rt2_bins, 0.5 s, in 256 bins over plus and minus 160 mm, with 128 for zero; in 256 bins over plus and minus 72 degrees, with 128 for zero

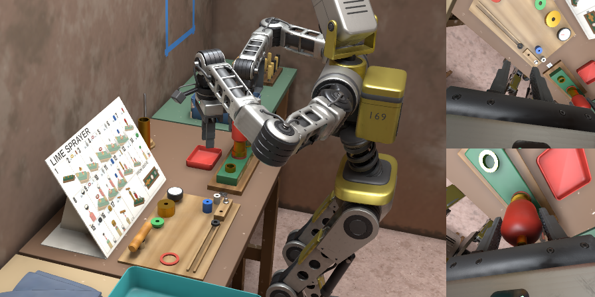R 346 -33 140, 0 -1 -100, 92 -39 0, 63. L 336 334 288, 0 0 -100, 53 -85 0, 36. Base. Camera -106 1689 1021, 25 -85 -47, -95 -30 4

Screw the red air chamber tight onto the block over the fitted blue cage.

0 128 128 128 128 128 235 108 128 128 128 128 128 128 173 128 128 128
